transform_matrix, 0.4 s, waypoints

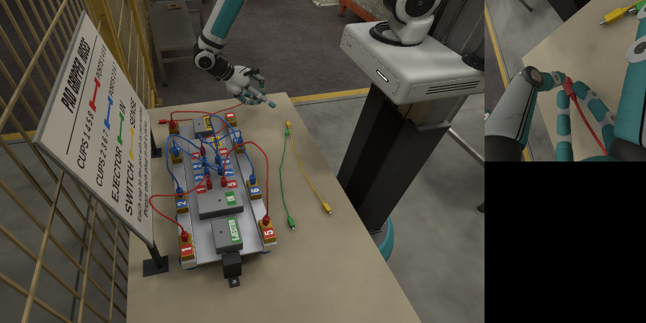R 409 -148 66, -73 0 -68, 68 0 -73, 16, tips 0 -14 146, 110 -36 131, 12 12 148, -12 12 148, -111 -36 131. Base. Camera 675 710 668, -16 -67 -73, -97 22 1
matrix: 0.006 0.682 -0.732 0.409 1.000 -0.004 0.005 -0.148 0.000 -0.732 -0.682 0.066; gripper: 0.016; thumb: 0.000 -0.014 0.146; index: 0.110 -0.036 0.131; middle: 0.012 0.012 0.148; ring: -0.012 0.012 0.148; little: -0.111 -0.036 0.131
base: 0.000 0.000 0.000

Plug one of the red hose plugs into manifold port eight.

matrix: 0.015 0.702 -0.712 0.400 1.000 -0.018 0.004 -0.150 -0.010 -0.712 -0.702 0.107; gripper: 0.001; thumb: 0.000 -0.015 0.146; index: 0.114 -0.037 0.128; middle: -0.003 0.010 0.142; ring: 0.002 0.010 0.142; little: -0.114 -0.036 0.128
